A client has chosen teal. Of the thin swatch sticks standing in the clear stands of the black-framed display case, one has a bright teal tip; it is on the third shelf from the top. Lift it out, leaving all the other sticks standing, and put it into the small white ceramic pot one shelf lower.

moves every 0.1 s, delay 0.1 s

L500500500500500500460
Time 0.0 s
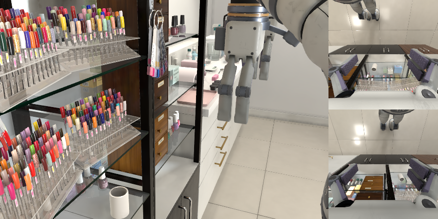C520 R561547439500600500461500408120e611516476 L532547373500600500461500408120e552522318

L500500500500500500460
R501500502 L499500501500500501460
R502500506 L496500505501500503500
R505500511 L491500510503501506500
R506500515 L485500517505501511500
R507500516 L479500522507501515460
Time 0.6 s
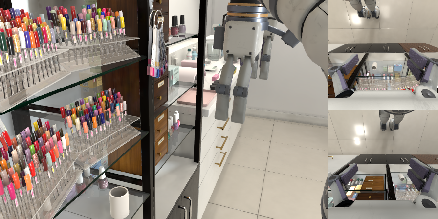C520 R562547441500600500461500408120e612516478 L530547375496600502461500408111e552522318

R505500513 L476500526508501518460
R503500508 L474500528509501519460e494504501
R501500503 L474500528510502519460e489507502
L472500529510502520480e485511501
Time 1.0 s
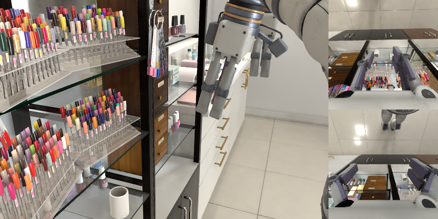C520 R564547446500600500461500408120e615517481 L521547385475596511459500409036e552522320

L473499529510502520500e484512502
L474498529510501520500e484512503
L474499528510501519500e488509504
L473499528510502520500e492506503
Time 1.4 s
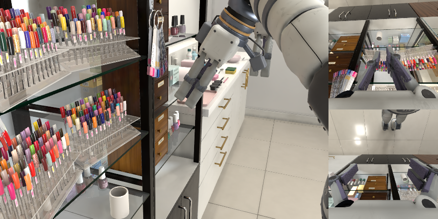C520 R564547446500600500461500408120e615517481 L511547396452585523457501410016e545526321

L473500529510502520500
L474498529510502520500
L474499528509501519500
L474499528509501519500
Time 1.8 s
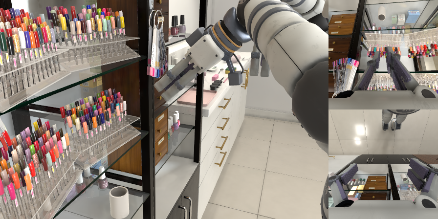C520 R564547446500600500461500408120e615517481 L501547407433566534455501411016e543527323

L478499525508502517500e491506509
L483499520507502514500e491507507
L489499513505501510500
L493499507503501506500
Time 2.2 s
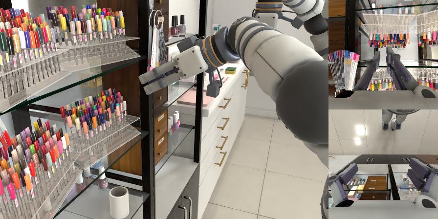C520 R564547446500600500461500408120e615517481 L492547417421546541454500411016e540529327

hold
hold
L500501500
L499501501
